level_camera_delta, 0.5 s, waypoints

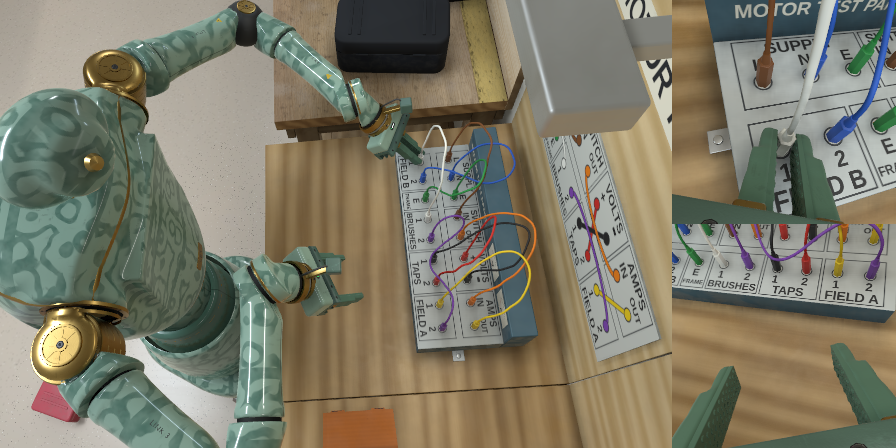R -55 915 277, 57 78 26, 41 1 -91, 70. L 100 1033 597, 67 70 -26, -36 0 -93, 12. Base. Camera 1109, -7 92 39, 100 8 0

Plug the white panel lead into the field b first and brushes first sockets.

R501500500 L500496500501499502488 B500500499
